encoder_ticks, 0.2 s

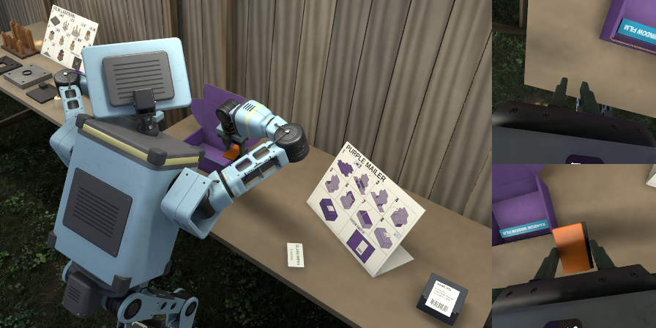R joints 146 33 -104 118 98 -79 83, 460 -113 214, 22 -1 -98, 0 -100 1, 58. L joints 138 62 -103 128 99 -88 65, 404 268 163, 1 0 -100, 0 -100 0, 25. Torso joints 376. Base. Camera -759 -929 1324, 66 41 -62, 56 -83 4
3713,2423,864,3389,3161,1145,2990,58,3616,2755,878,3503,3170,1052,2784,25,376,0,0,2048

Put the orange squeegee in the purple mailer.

3714,2424,865,3391,3162,1144,2990,54,3617,2754,878,3504,3170,1051,2785,25,376,-1,24,2047
